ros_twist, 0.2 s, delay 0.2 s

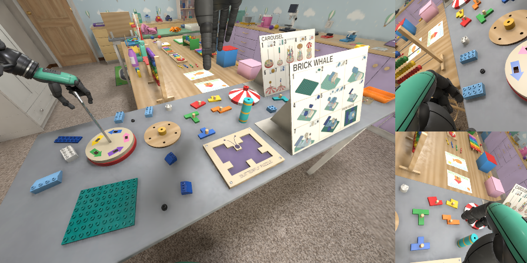R 541 20 317, 0 -1 -100, 100 0 0, 96, tips 15 -12 123, 21 106 124, 4 106 125, -13 107 122, -28 104 102. L 620 503 125, 0 -1 -100, -62 79 -1, 28, tips 15 -17 124, 15 -77 125, 6 -44 75, -10 -40 66, -21 -39 59. Base. Head 5 28. Camera 214 15 402, 71 7 -70, 8 -100 -2

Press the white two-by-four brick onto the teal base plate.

right_twist: {linear: {x: 0.000, y: -0.002, z: 0.000}, angular: {x: 0.00, y: 0.00, z: 0.00}}
right_gripper: {position: 0.096}
right_thumb: {thumb_x: 0.000, thumb_y: 0.000, thumb_z: 0.000}
right_index: {index_x: 0.000, index_y: 0.000, index_z: 0.000}
right_middle: {middle_x: 0.000, middle_y: 0.000, middle_z: 0.000}
right_ring: {ring_x: 0.000, ring_y: 0.000, ring_z: 0.000}
right_little: {little_x: 0.000, little_y: 0.000, little_z: 0.000}
left_twist: {linear: {x: 0.000, y: 0.000, z: 0.000}, angular: {x: 0.00, y: 0.00, z: 0.00}}
left_gripper: {position: 0.028}
left_thumb: {thumb_x: 0.000, thumb_y: 0.000, thumb_z: 0.000}
left_index: {index_x: 0.000, index_y: 0.000, index_z: 0.000}
left_middle: {middle_x: 0.000, middle_y: 0.000, middle_z: 0.000}
left_ring: {ring_x: 0.000, ring_y: 0.000, ring_z: 0.000}
left_little: {little_x: 0.000, little_y: 0.000, little_z: 0.000}
cmd_vel: {linear: {x: 0.038, y: -0.246}, angular: {z: 0.19}}
head: {pan: 0.00, tilt: 0.00}
